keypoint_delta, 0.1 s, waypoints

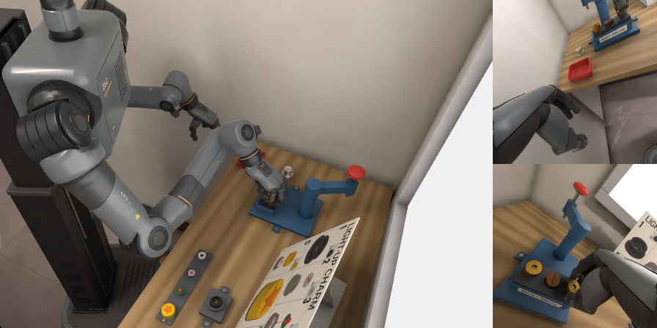R 119 855 718, 1 100 0, 83 -1 -56, 19, tips 17 29 123, 25 65 125, 6 64 124, -13 41 66. L -90 888 995, -10 99 -1, -99 -11 -7, 40, tips 17 -18 123, 26 -75 124, 6 -75 125, -13 -40 67. Base. Camera 932, 5 71 70, 100 -6 0

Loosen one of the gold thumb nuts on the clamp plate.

R501500499508500480488500519t502519494i499488496m500491496r500500497 L498499499498500499507500501t500500500i500499500r500500499 B500500500
